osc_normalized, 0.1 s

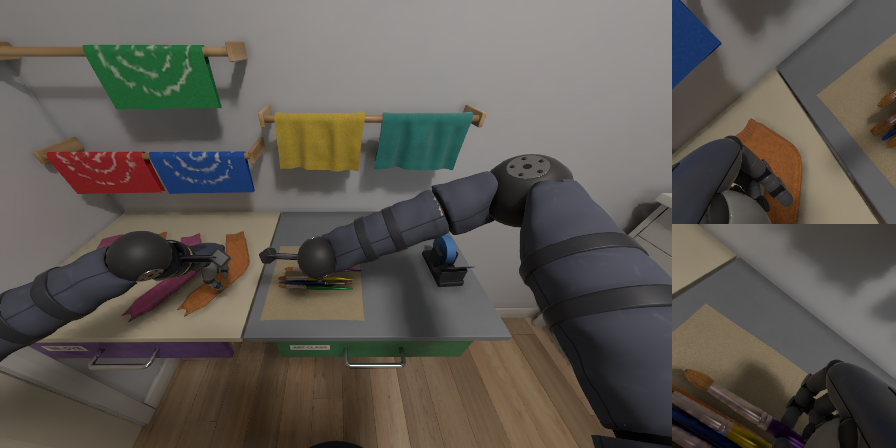R 522 37 838, 7 -1 -100, 99 -7 7, 2, tips 18 34 106, 18 57 107, 7 44 65, -10 42 57, -22 41 52. L 467 271 878, 0 0 -100, -100 0 0, 7, tips 15 -31 124, 15 -63 126, 6 -43 74, -10 -40 66, -21 -39 59. Base. Head 0 39. Camera 136 0 1316, 78 0 -63, 0 -100 0

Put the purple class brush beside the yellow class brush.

[-0.025, 0.027, -0.015, -0.004, -0.078, 0.000, 0.99, 0.000, 0.000, 0.000, 0.000, 0.000, 0.000, 0.000, 0.000, 0.000, 0.000, 0.000, 0.000, 0.000, 0.000, 0.000, 0.000, 0.000, 0.000, 0.000, 0.000, 0.000, 0.86, 0.000, 0.000, 0.000, 0.000, 0.000, 0.000, 0.000, 0.000, 0.000, 0.000, 0.000, 0.000, 0.000, 0.000, 0.000, 0.000, 0.000, 0.000, 0.000, 0.000]
